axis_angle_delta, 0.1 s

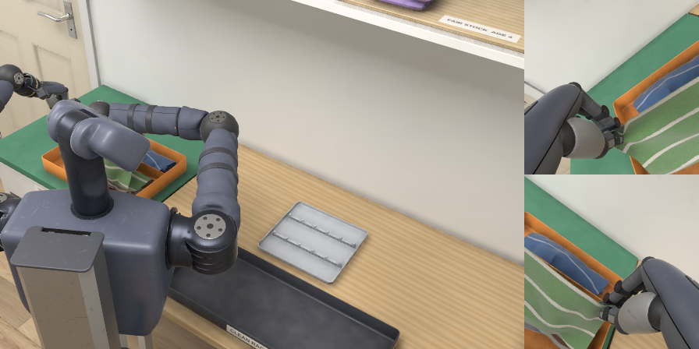R 568 101 196, 15 9 -99, 92 -38 10, 0, tips 16 42 125, 22 50 126, 7 48 127, -12 47 121, -28 50 109. L 694 325 197, 13 -8 -99, -86 49 -15, 0, tips 16 -42 125, 23 -52 126, 7 -47 126, -13 -47 122, -28 -49 109. Camera -751 -356 1183, 78 3 -62, 8 -100 5

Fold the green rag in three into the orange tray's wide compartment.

right position: 1.0 -0.5 -1.0; rotation: 0.19 -0.98 0.01 0.7; thumb: 0.3 3.3 -1.7; index: -0.4 -1.9 -0.9; middle: -0.2 -1.1 -0.6; ring: 0.0 0.0 0.0; little: 0.0 0.0 0.0
left position: 0.9 -0.5 -1.0; rotation: 0.24 -0.97 0.00 0.2; gripper: 0.0; thumb: 0.3 -3.3 -1.7; index: -0.5 2.2 -1.0; middle: -0.2 0.9 -0.5; ring: 0.0 0.0 0.0; little: 0.0 0.0 0.0
